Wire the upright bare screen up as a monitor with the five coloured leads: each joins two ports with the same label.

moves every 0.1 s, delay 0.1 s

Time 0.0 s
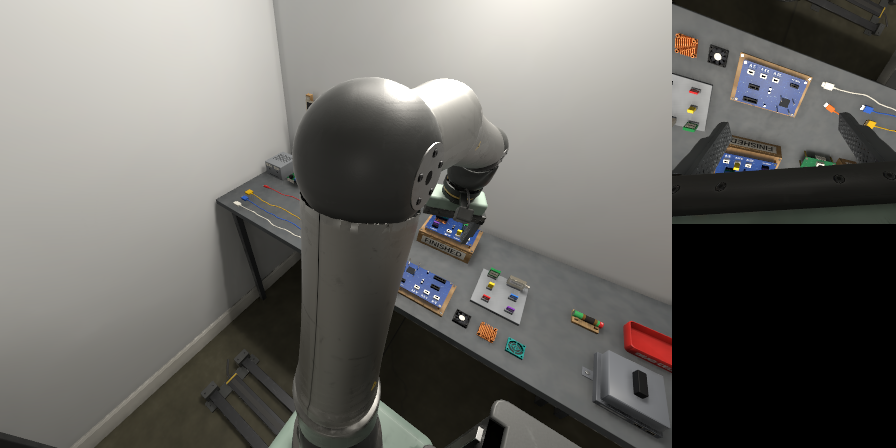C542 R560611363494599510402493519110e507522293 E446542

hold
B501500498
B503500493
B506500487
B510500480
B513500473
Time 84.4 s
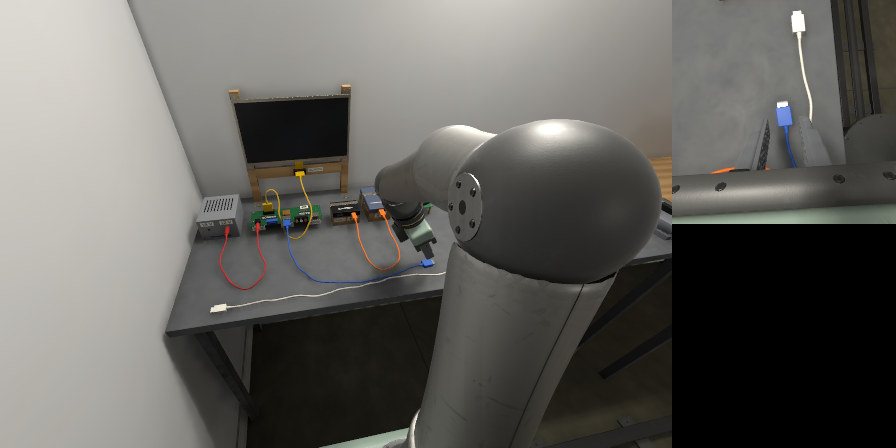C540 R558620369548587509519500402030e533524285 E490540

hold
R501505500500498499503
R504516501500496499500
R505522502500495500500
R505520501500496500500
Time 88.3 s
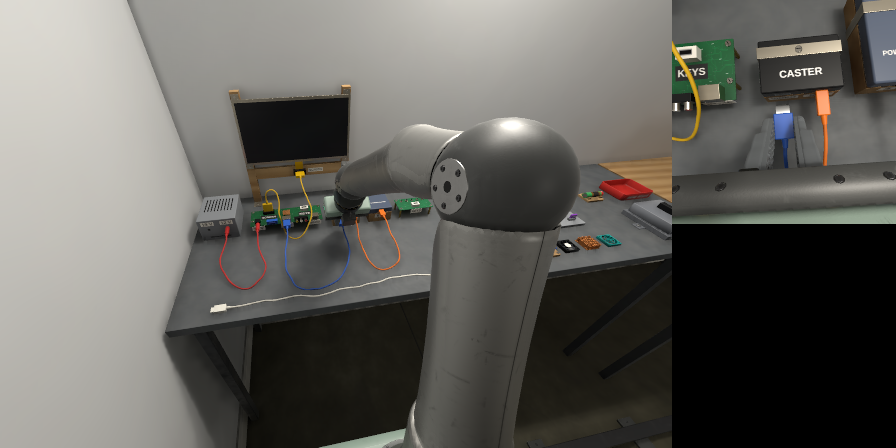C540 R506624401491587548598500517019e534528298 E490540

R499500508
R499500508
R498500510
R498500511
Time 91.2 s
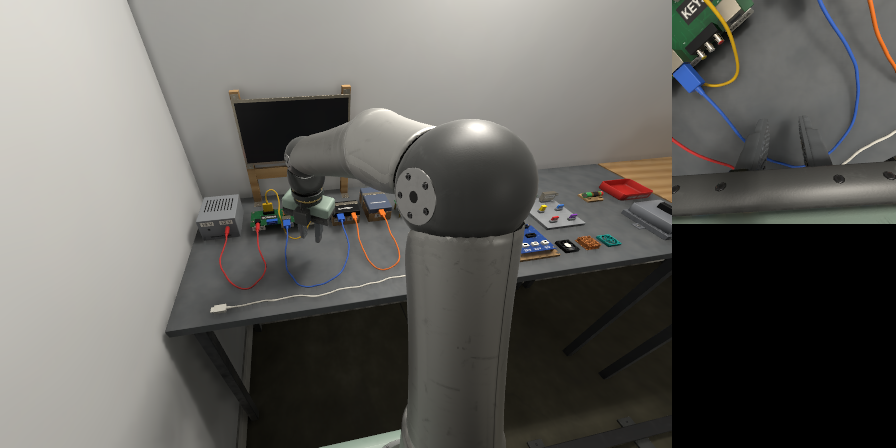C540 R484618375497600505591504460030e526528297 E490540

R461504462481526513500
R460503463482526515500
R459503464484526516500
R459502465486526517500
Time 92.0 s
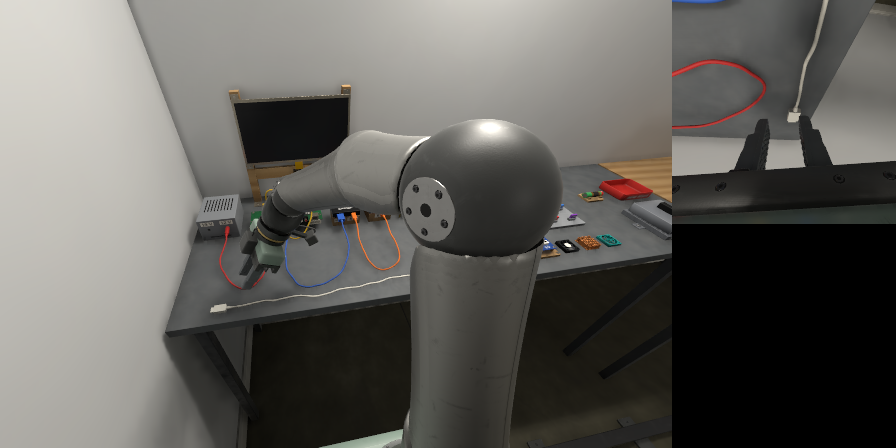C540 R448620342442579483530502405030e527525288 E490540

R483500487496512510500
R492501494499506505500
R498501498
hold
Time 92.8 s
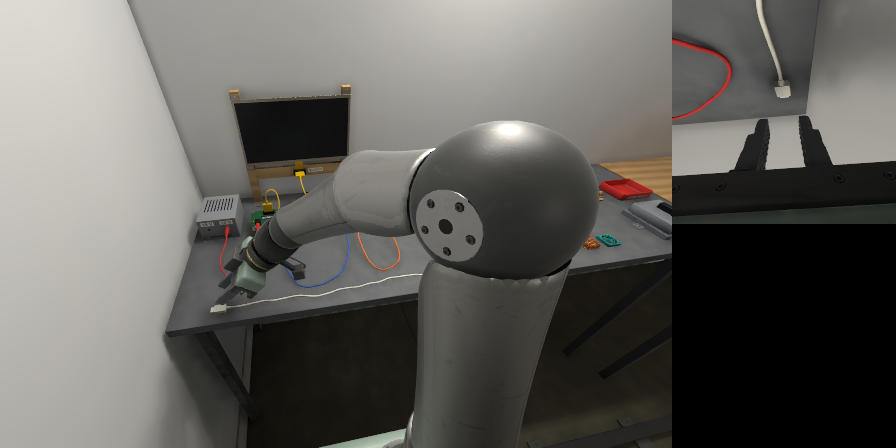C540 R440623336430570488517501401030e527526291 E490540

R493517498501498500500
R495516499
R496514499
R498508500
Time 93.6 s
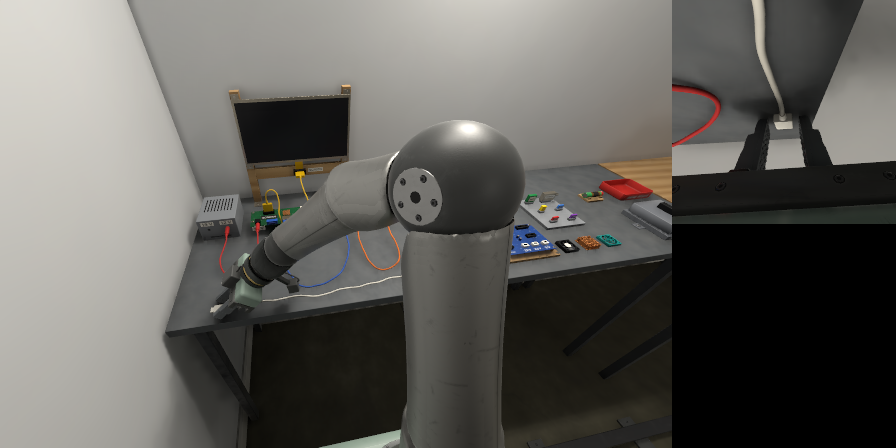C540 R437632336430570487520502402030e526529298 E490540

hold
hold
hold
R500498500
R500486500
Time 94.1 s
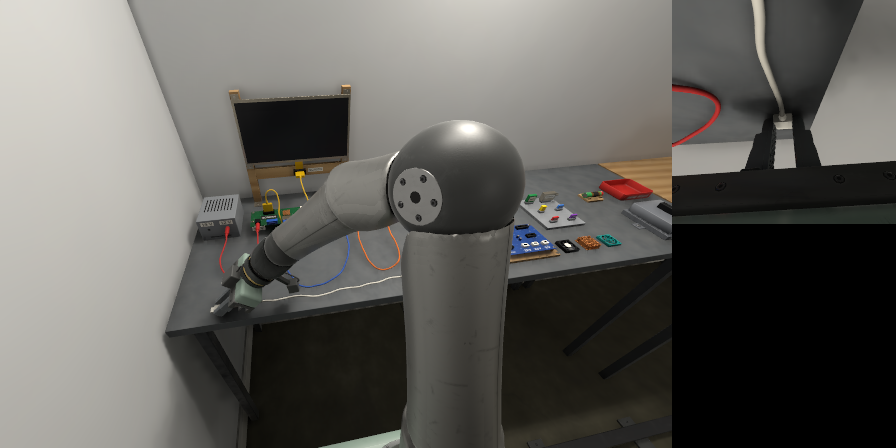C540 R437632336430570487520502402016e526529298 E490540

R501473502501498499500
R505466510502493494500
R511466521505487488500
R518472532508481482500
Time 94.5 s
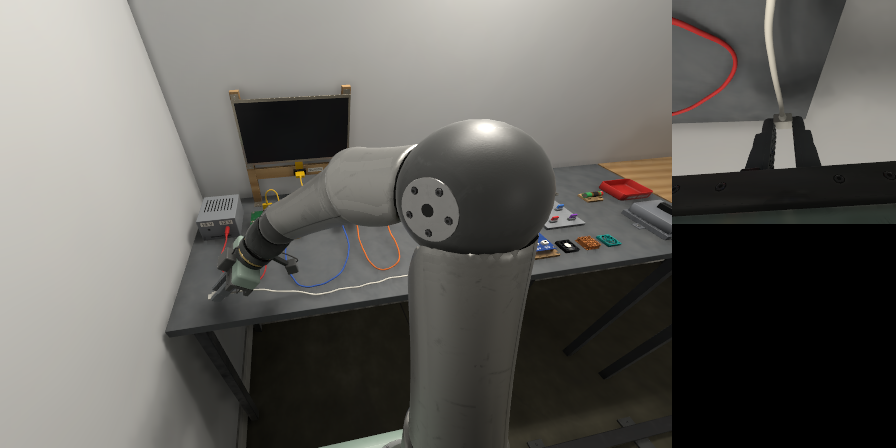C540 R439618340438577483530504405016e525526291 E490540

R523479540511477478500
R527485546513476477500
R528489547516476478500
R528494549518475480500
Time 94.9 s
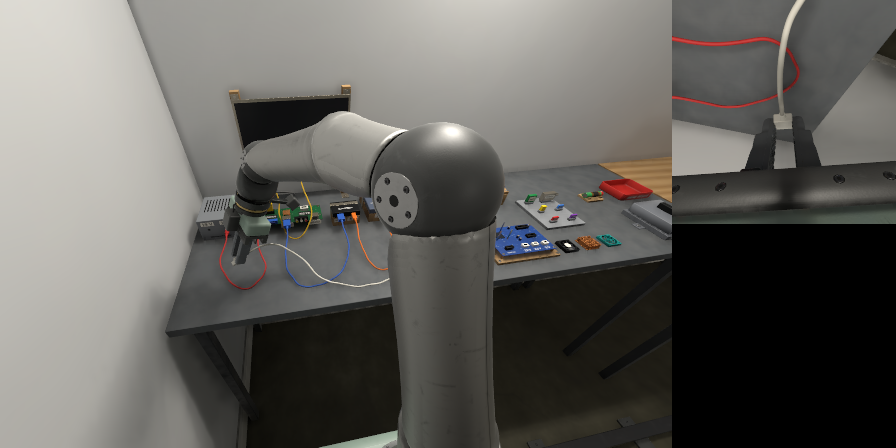C540 R450611359473595485563505422016e520530300 E490540

R527497549520475481500
R526499549521475483500
R525501548523475485500
R523502547524475487500
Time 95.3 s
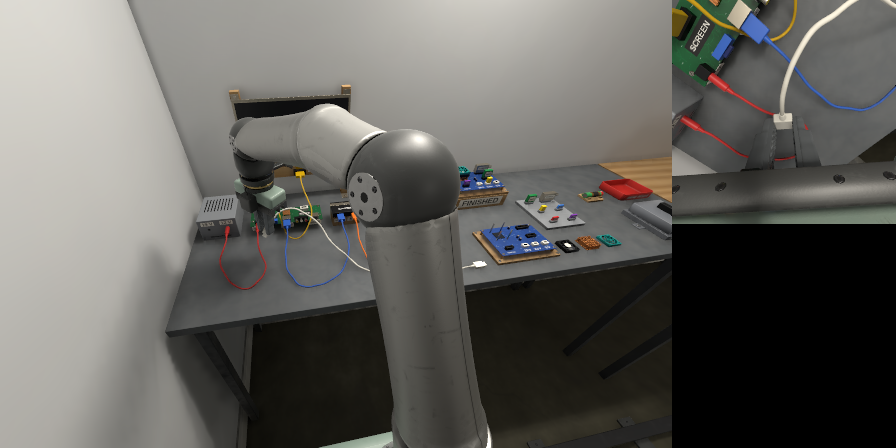C540 R462610381500599511588506452016e517533304 E490540

R519501545525474488500
R514501543526474491500
R510501541526474494500
R507502538525475496500
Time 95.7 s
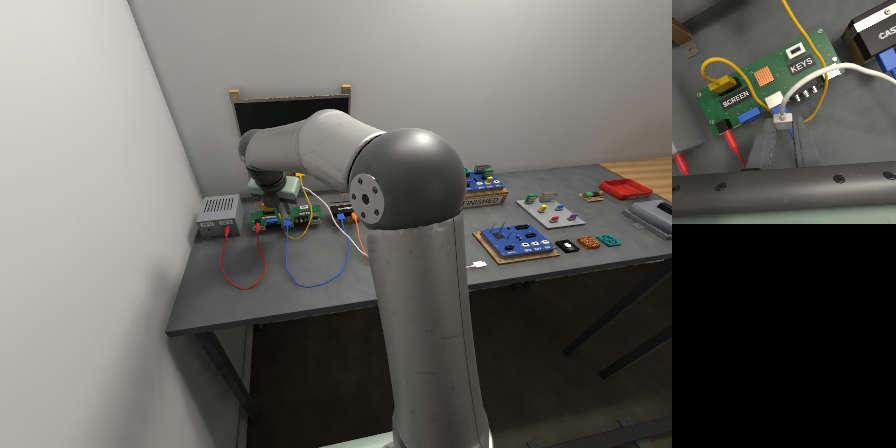C540 R469610400502587548599503490016e518531302 E490540

R503504533524477498500
R502509528518483499500
R502515524510489500500
R506517519505494500500
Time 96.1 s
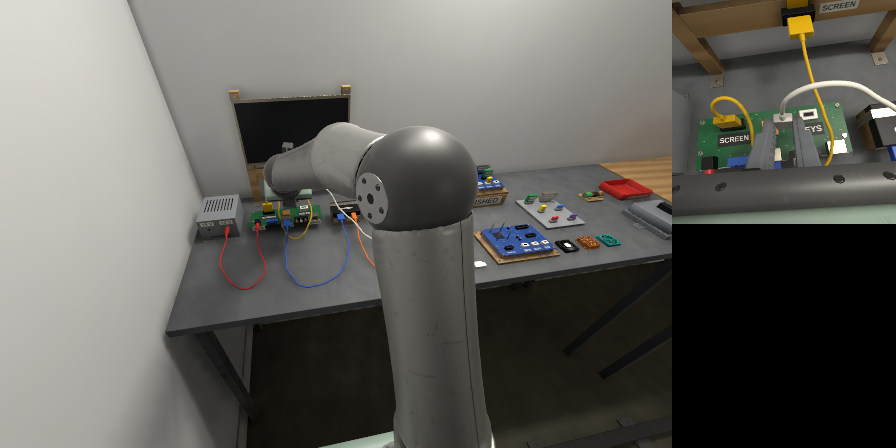C540 R470613414489572568599500516016e519532303 E490540

R512512513
R515506507
R516503504
R510500501
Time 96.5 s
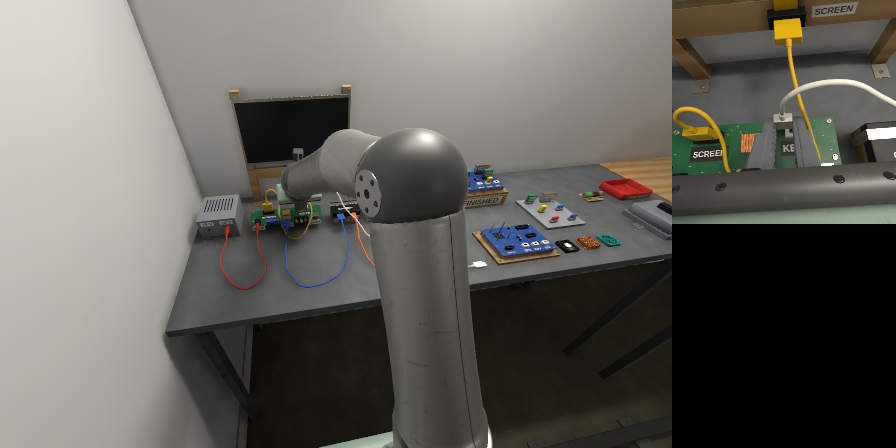C540 R476616418487571570598500518016e520533305 E490540

R503500500
hold
hold
R501503500
R501506499
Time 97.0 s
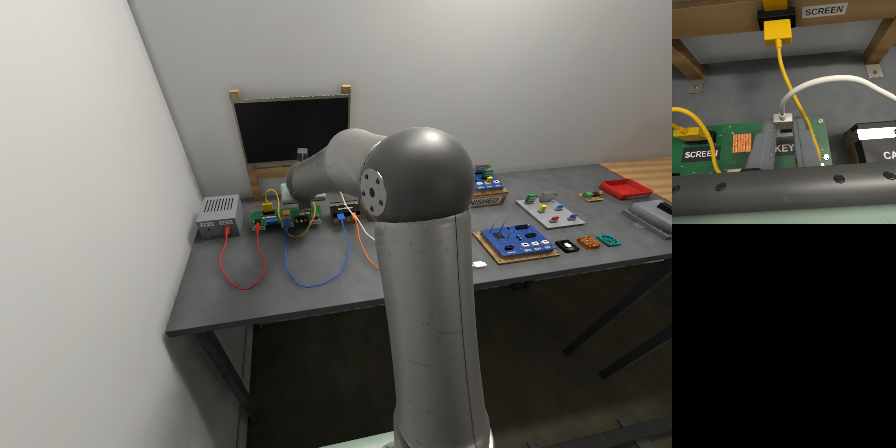C540 R477617418487571570598500518016e520533305 E490540

R501508499499500500500
R500508500
R500508500
R500509499
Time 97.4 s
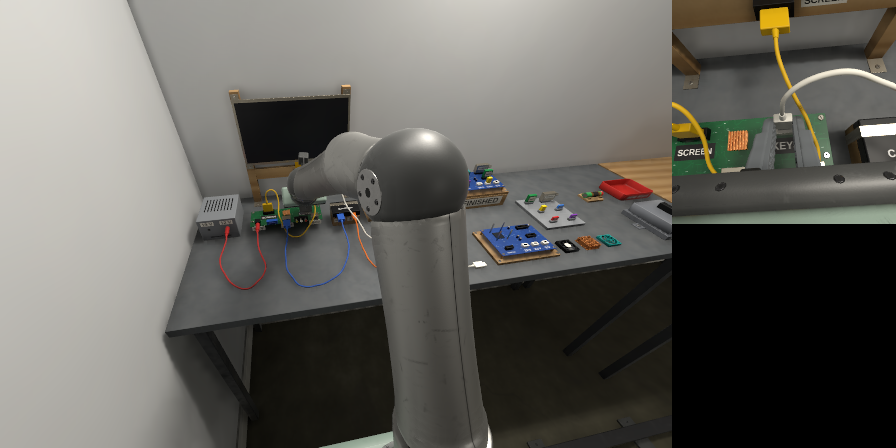C540 R478619418487571569598500518016e519533306 E490540

R500513500
R500516500
R500514500
hold
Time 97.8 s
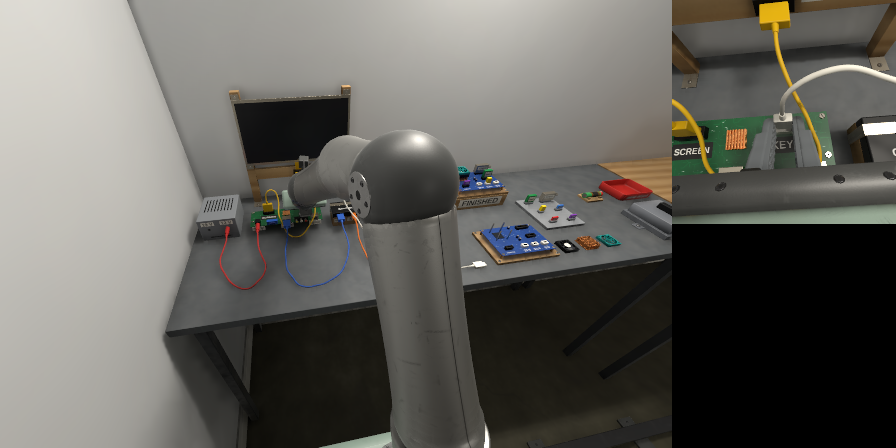C540 R477621418487570570598500518016e517534306 E490540

R500505500
R500500500
R500499500
hold
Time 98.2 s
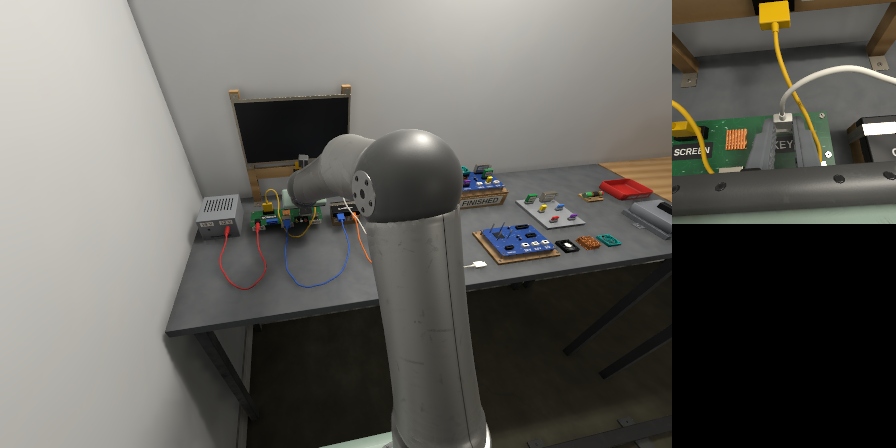C540 R478621417487571569598500518016e519534306 E490540

hold
hold
R500499500500500500512
hold
hold
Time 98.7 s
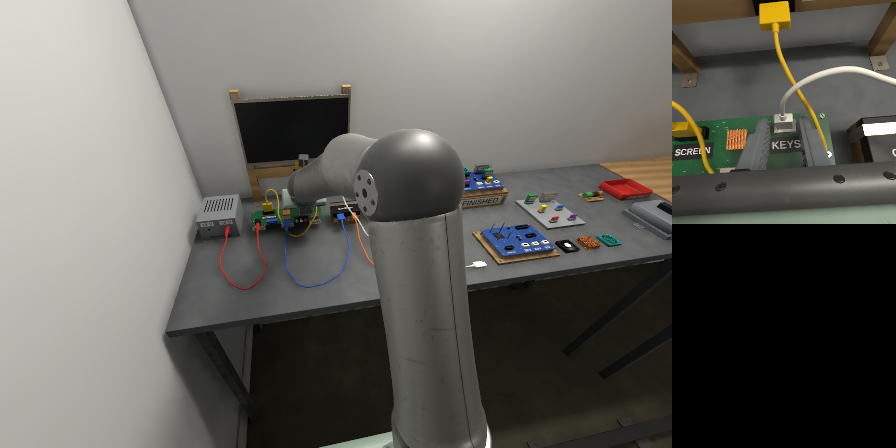C540 R478620418487571569598500518028e519534306 E490540

hold
R501499498
R502491491
R503483482
R505480472
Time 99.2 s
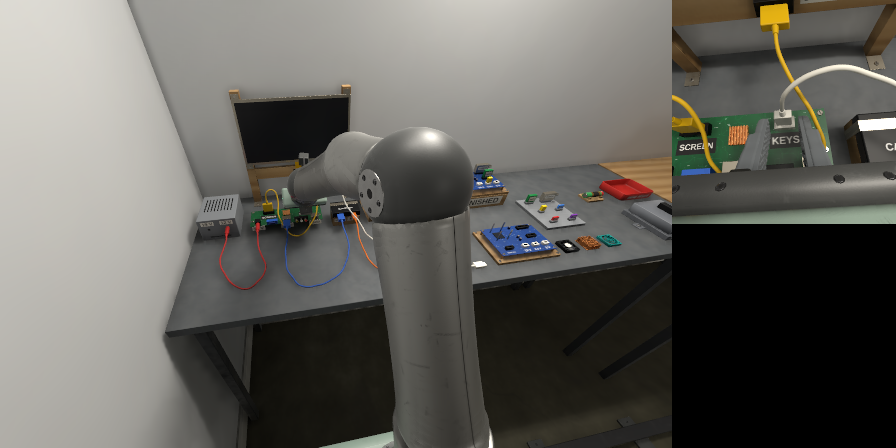C540 R478617414487571569598500518028e521531302 E490540

R507481465
R515486457497497499500
R522492454494493497500
R526498466491491496500
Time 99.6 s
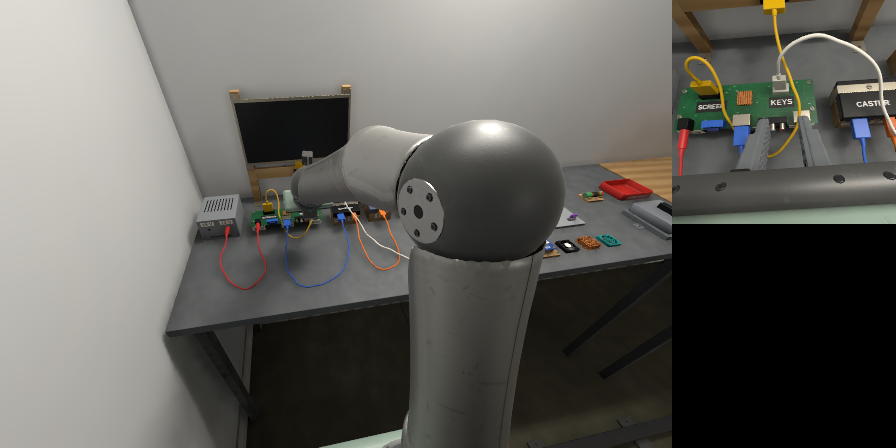C540 R485610396485574566597499523028e528524285 E490540

R525503480490489495500
R525505489489488495500
R526504489488487495500
R537506487485483492500
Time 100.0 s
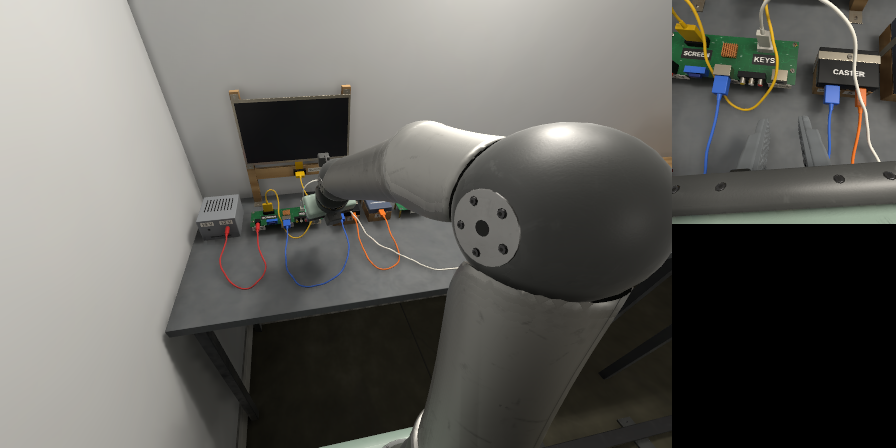C540 R496612389482585550592497539028e534523282 E490540

R549508484482478489500
R555508483482475486500
R558508484482474483500
R560507484484475481500e515505516
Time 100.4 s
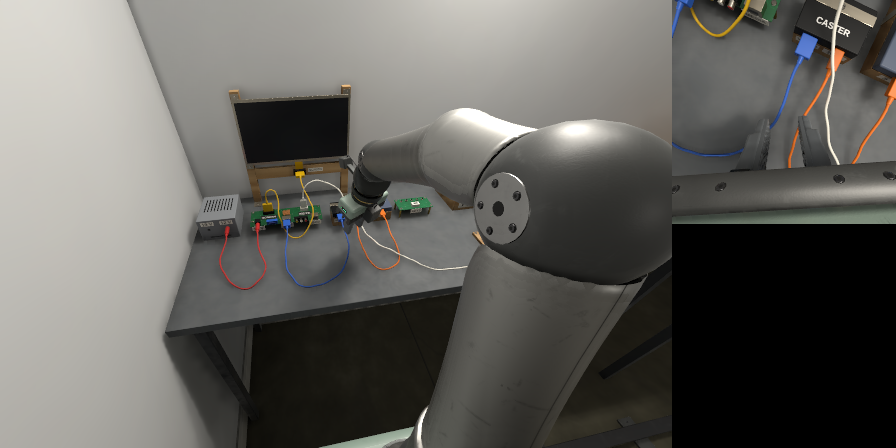C540 R519615381488597520571495570028e539525287 E490540

R561507485486476479500
R561506485487476478500
R561506487487475478500
R563505488489475477500
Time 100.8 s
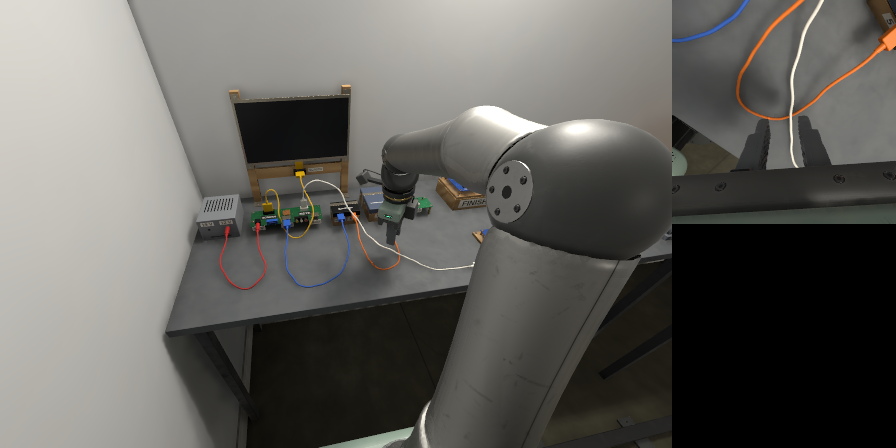C540 R545617375515599500538494592028e543526291 E490540

R562504489491475476500
R562504489494475475500
R562503491497475475500
R559502493499476476500
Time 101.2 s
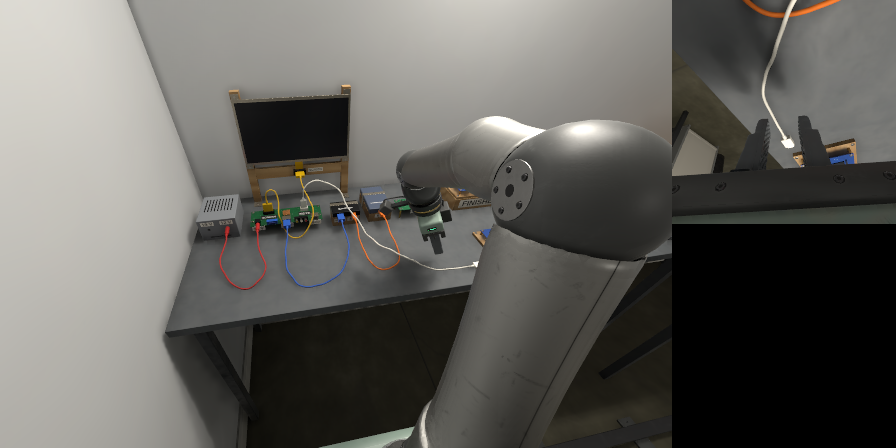C540 R569619370544590501505497600028e544526290 E490540

R554501495501478477500
R541501496502482482500
R527500497501487488500
R514500500501493493500
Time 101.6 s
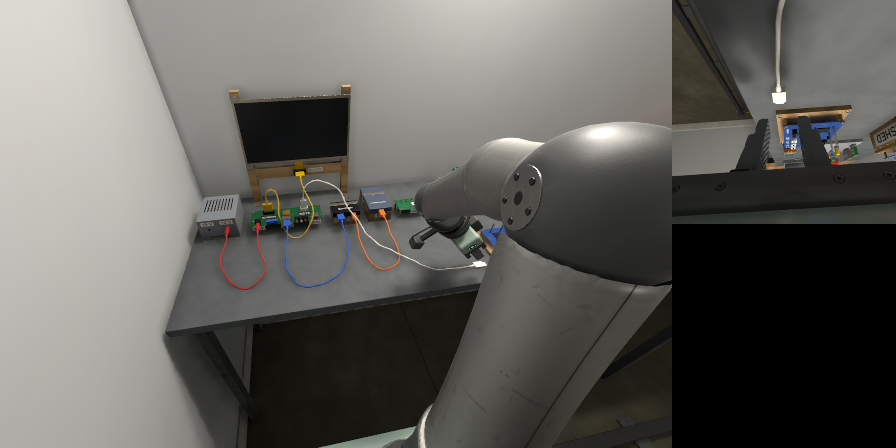C540 R590620368566573518473500596028e543524284 E490540

R505500500501497497500
hold
hold
R502511502501505500500
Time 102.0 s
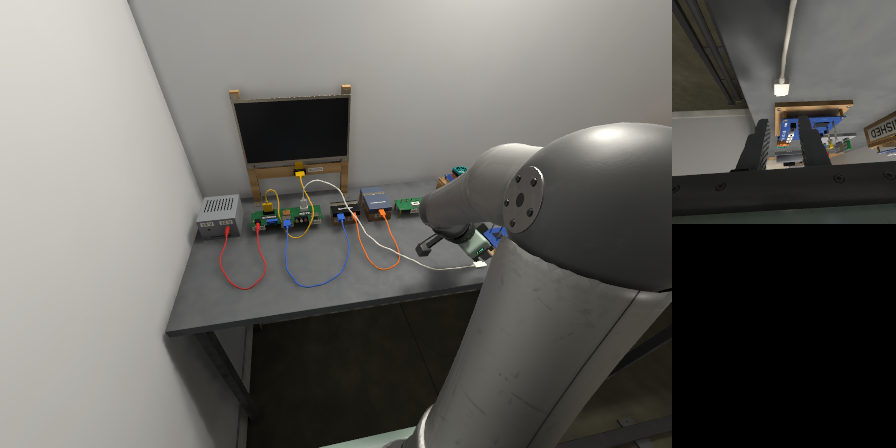C540 R592620368568571521471500596028e542524284 E490540

R505521502502509501500
R507522502502508501500
R506517501501505500500
R505516501
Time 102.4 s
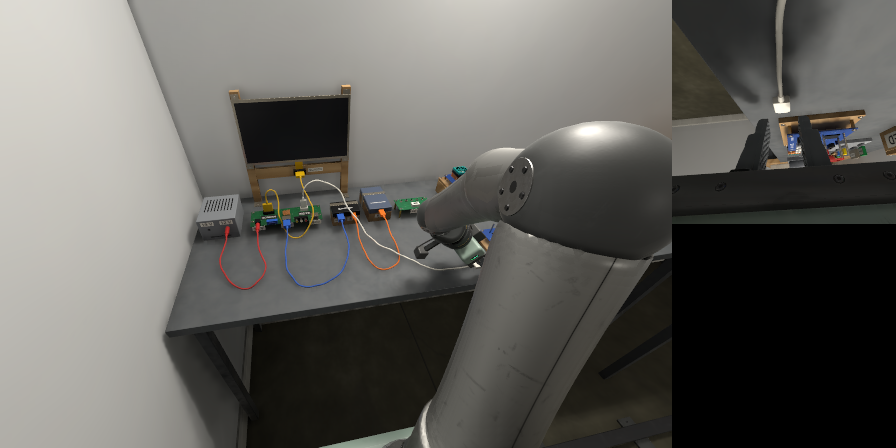C540 R594627368569571515481497598028e546526291 E490540

R504514501500501500500
R502508500
hold
hold
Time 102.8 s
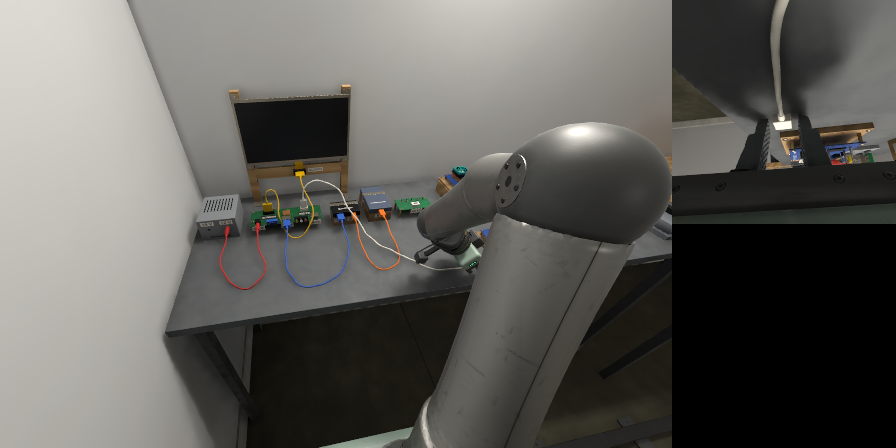C540 R595632369569571514482497598028e548528295 E490540

hold
R500500500501500500472
hold
hold
hold
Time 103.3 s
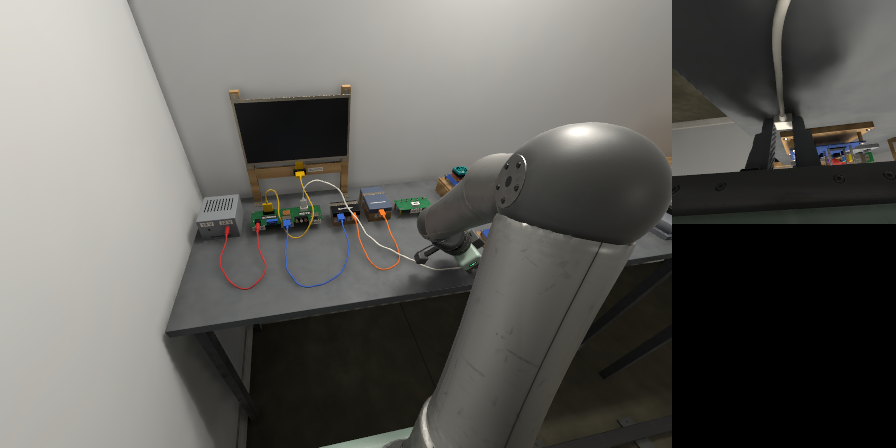C540 R595632369569571515482496598017e548528295 E490540

R500498500
R500487500
R499475501499501501500
R497468506500506506500
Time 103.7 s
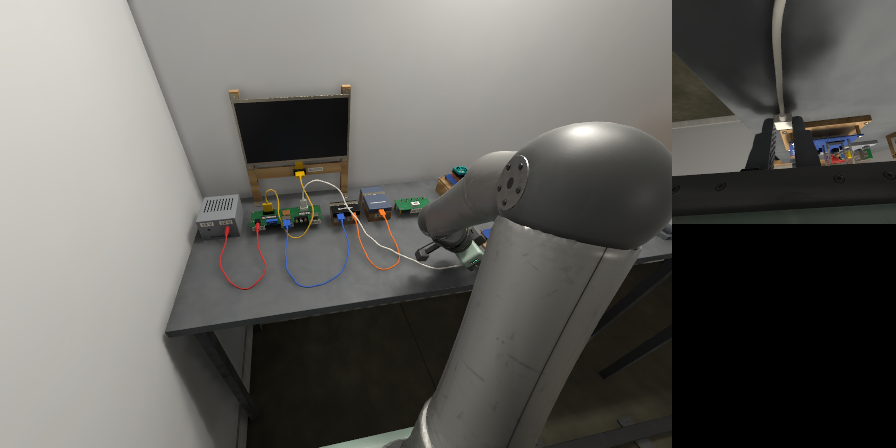C540 R595627369569571514483497598017e546527292 E490540

R494467512501511512500
R490472517501517518500e511503505
R487479522501521522500
R485485525503523524500
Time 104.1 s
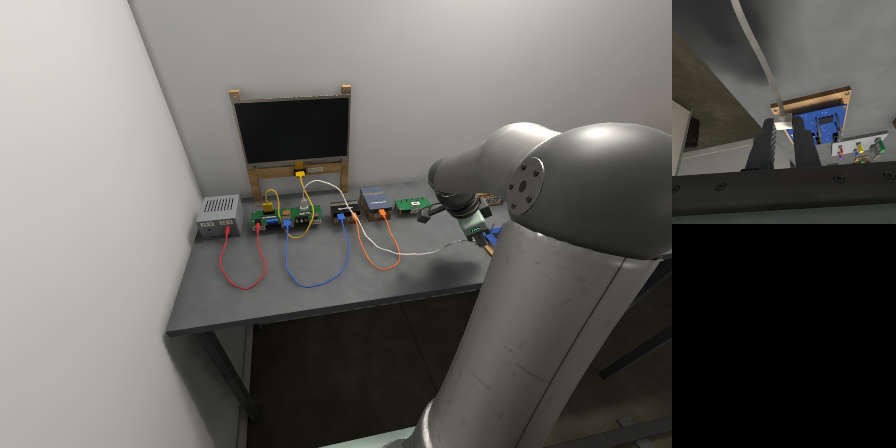C540 R591614376551586501508494599017e550528293 E490540

R482488527505523525500
R482492527508523524500
R482495528510523523500
R481497528511523522500
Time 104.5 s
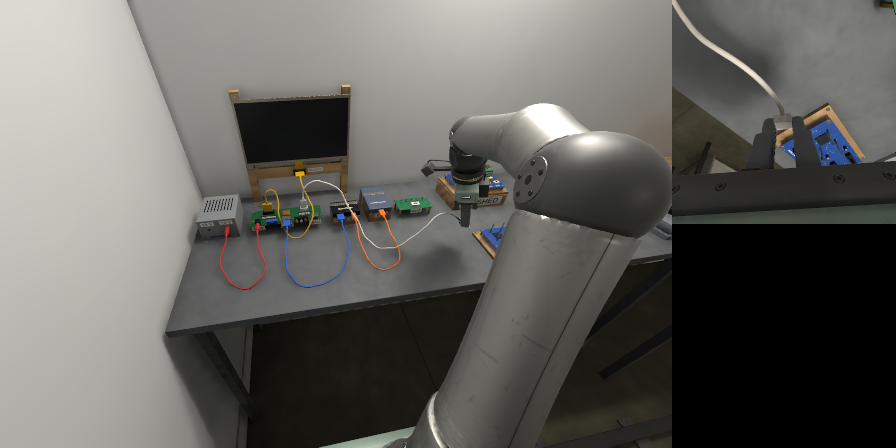C540 R583610388517599499545493589017e557533301 E490540

R482500530513523521500
R481500530515523520500
R481500529516523519500
R481501529518523518500
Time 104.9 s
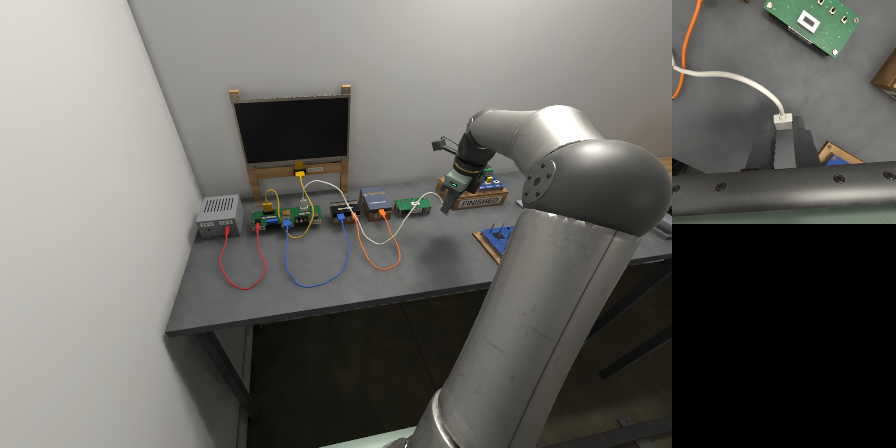C540 R575610401489597520574495567017e561535303 E490540

R482501530519523516500
R483501529520523514500
R484503527520522511500
R488507524518519508500
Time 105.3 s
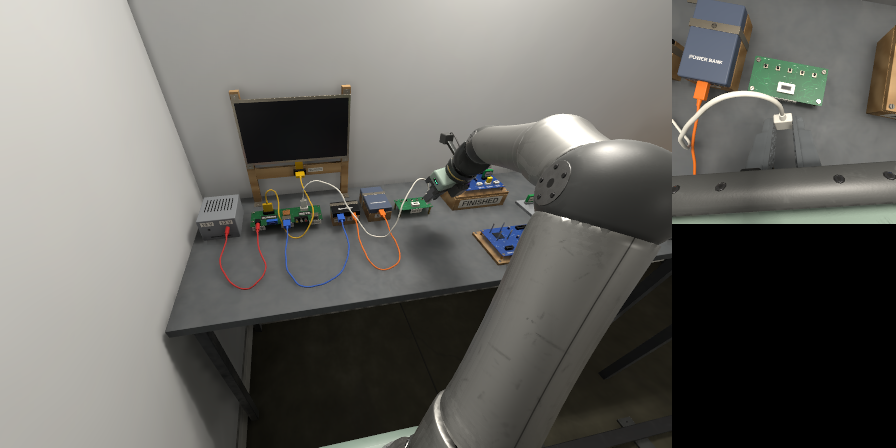C540 R567610414481583552593499536017e561533299 E490540

R491510521514515505500
R495512518511511503500
R496512515509508502500
R498508509
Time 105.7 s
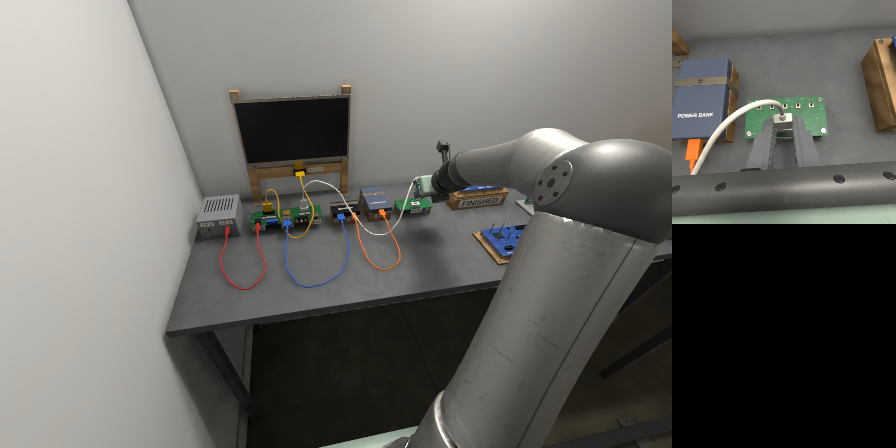C540 R564615422487572569598500519017e562534301 E490540

hold
R499500499500500500500
hold
R500500500
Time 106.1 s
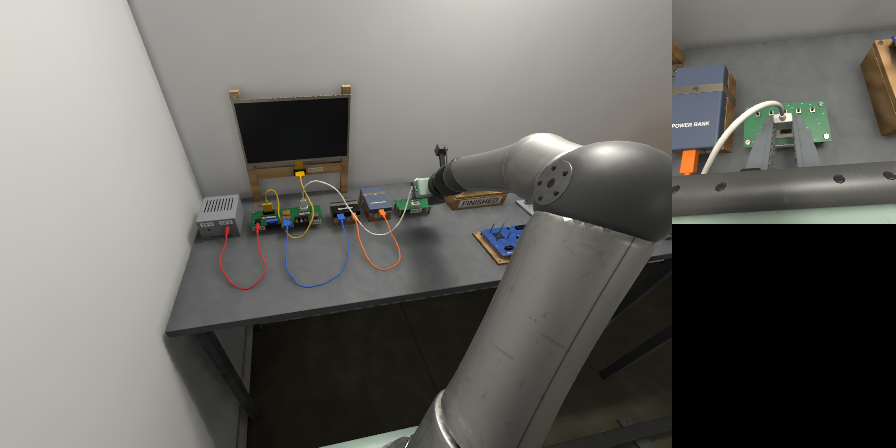C540 R564616423488571570598500518017e562534301 E490540

hold
R500502500
R501505499
R501508499
R501508499
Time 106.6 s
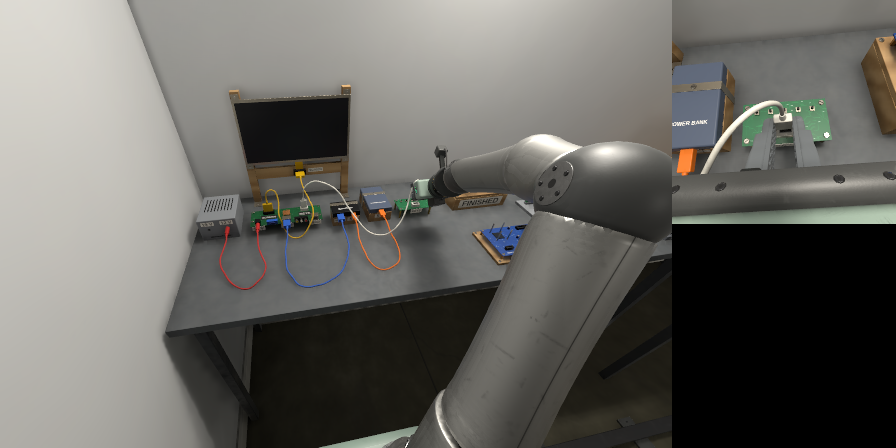C540 R564618423488571570598500518017e563535302 E490540

R500508500
R500509500
R500511499
R500513500
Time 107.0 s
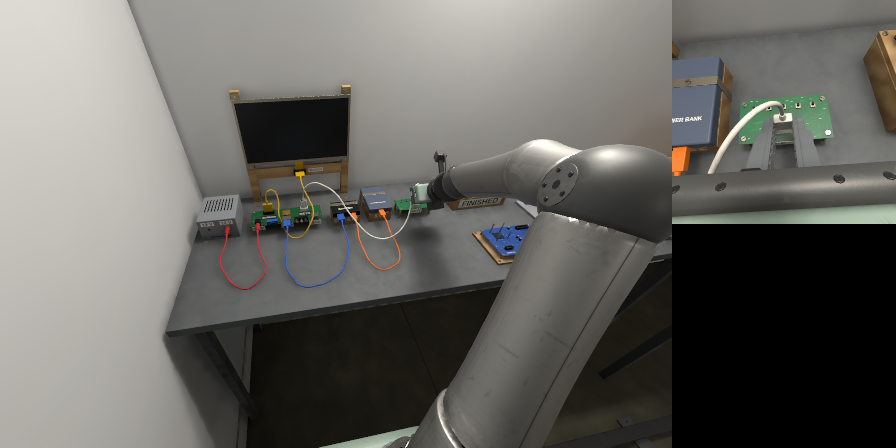C540 R564620423488570570598500518017e565536303 E490540

R500512500
hold
R500508500
R500502500
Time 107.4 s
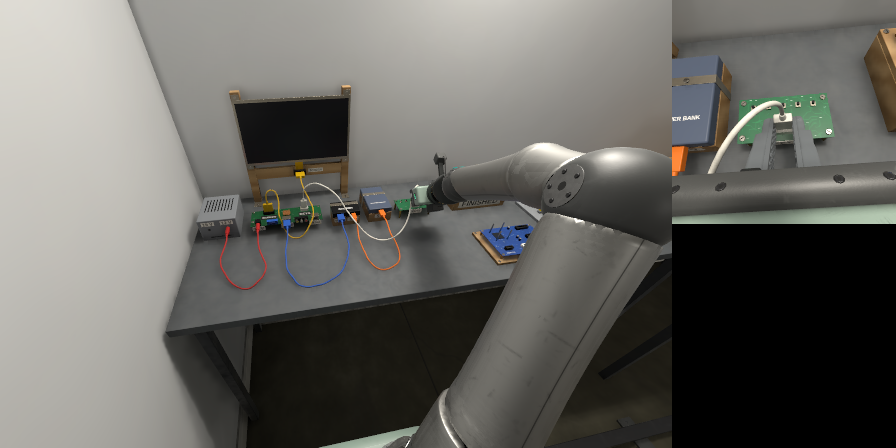C540 R564621423487569571598500518016e566536303 E490540

R500499500
hold
R500498499
hold
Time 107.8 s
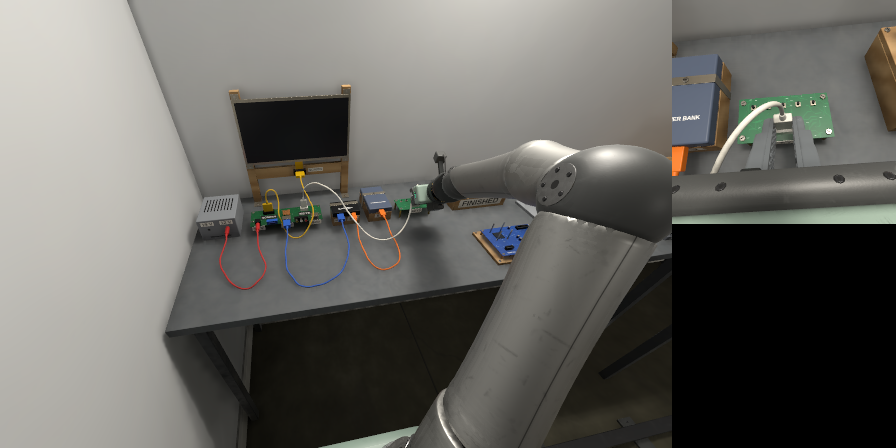C540 R564621423488571569598500518016e564536303 E490540

hold
R500500500
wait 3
R500500500500500500512
hold
hold
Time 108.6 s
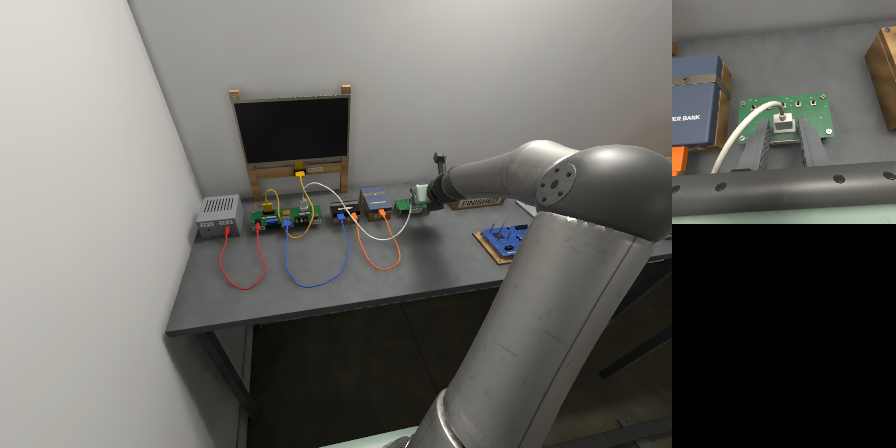C540 R564621423488571570598500518028e564536303 E490540

hold
R501496496
R502487488
R504480478
R506479468
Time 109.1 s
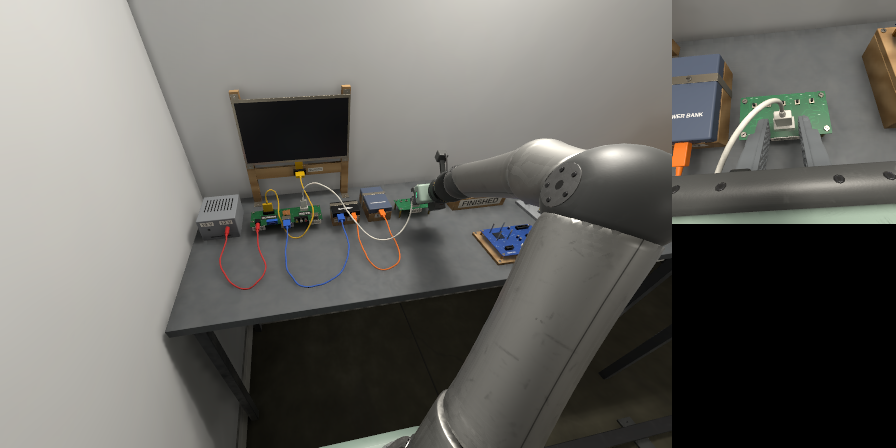C540 R565617419488571570598500518028e563532297 E490540

R504481460
R497482452499500500500
R485483452497500499500
R467481461495500499500
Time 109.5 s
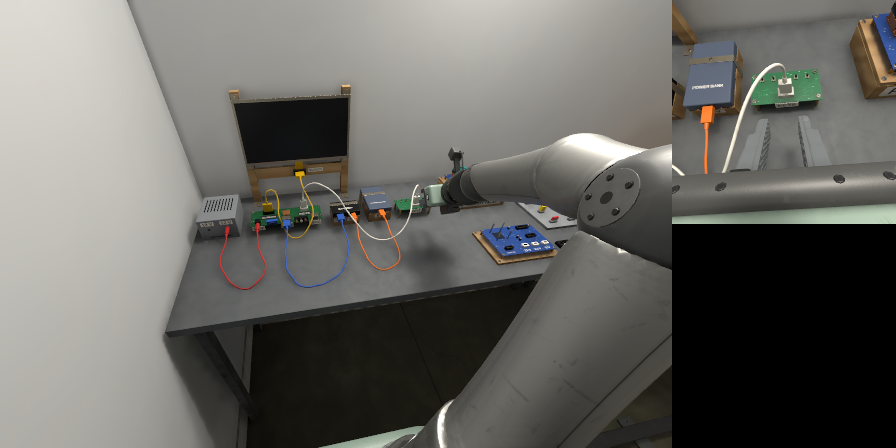C540 R565608401488571569599500517028e552525279 E490540

R452480471493499499500
R446480475493499499500
R446480477493500499500
R446480477493500499500e454502475
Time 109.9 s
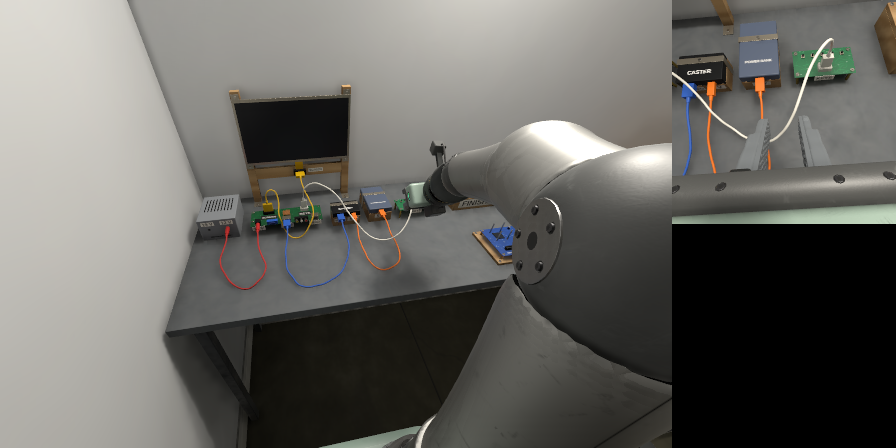C540 R545600388489578562598499518028e530522267 E490540

R446479477493500499500e455505476
R446479477493500499500e459507478
R447480478493500499500e464508479
R450481479493500499500e470509482
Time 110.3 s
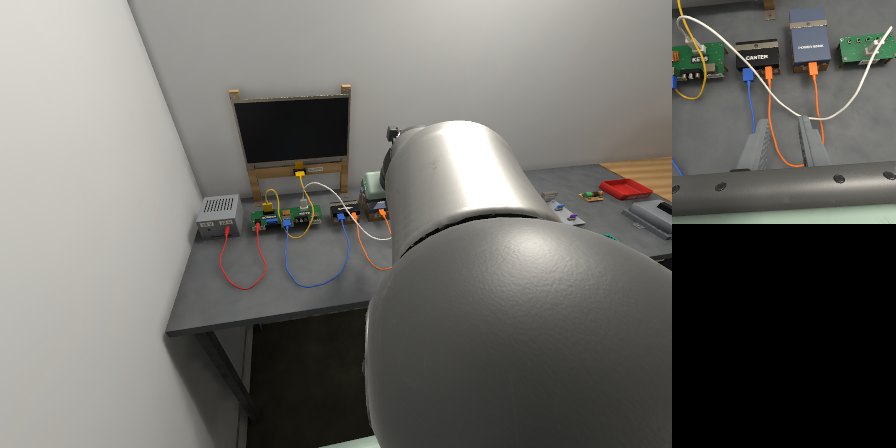C540 R521590377491584554598499517028e511524257 E490540

R455483481494499500500e476508486
R467487486495499500500
R479492491
R491496497499500500500
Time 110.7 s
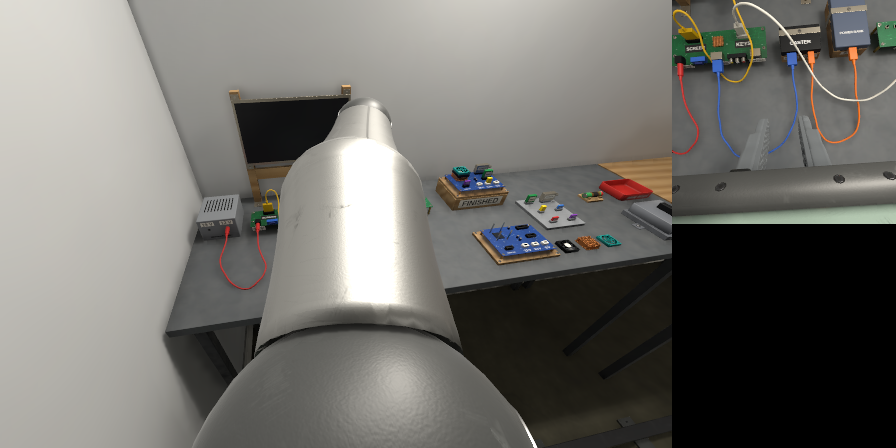C540 R504584370492588547598499518028e503527252 E490540

R498499499
hold
hold
hold
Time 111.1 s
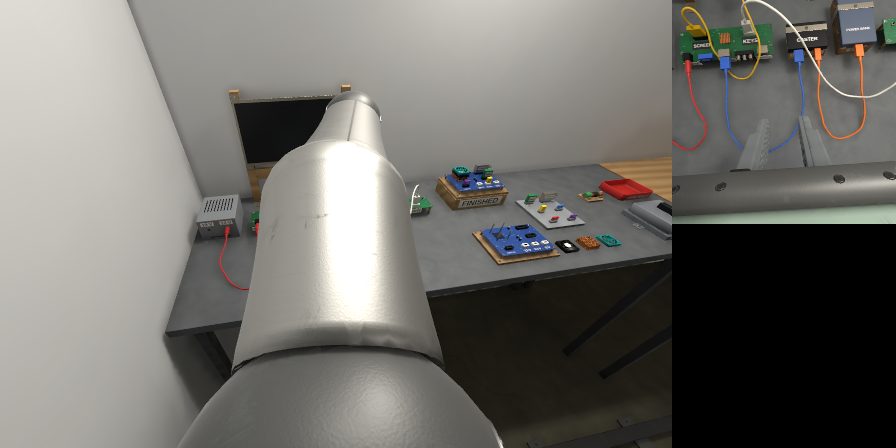C540 R503584369492588546598500518028e503527252 E490540

hold
hold
hold
hold
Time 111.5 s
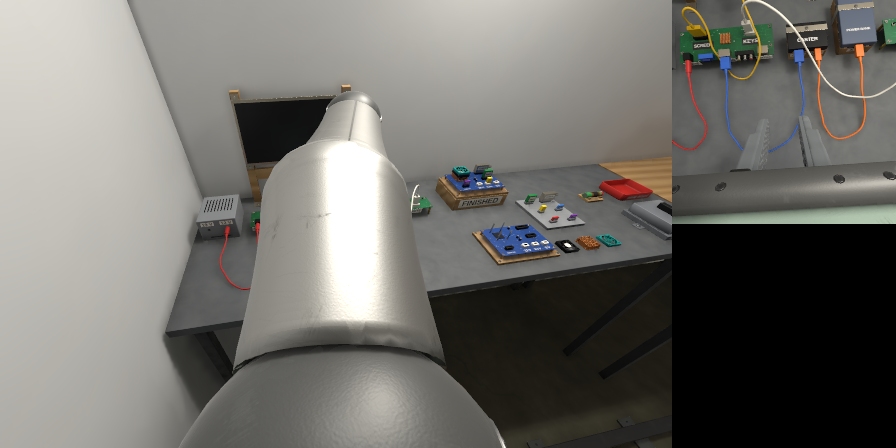C540 R503584369492588546598500518028e503527252 E490540

hold
hold
hold
hold
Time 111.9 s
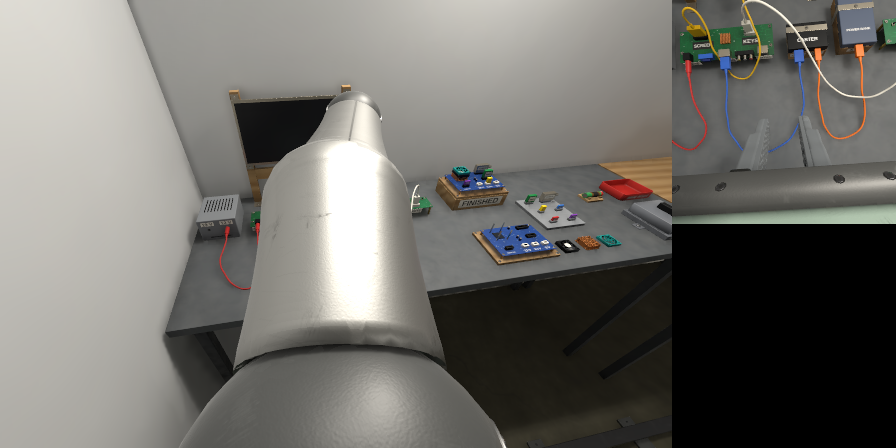C540 R503584369492588546598500518028e503527252 E490540

done
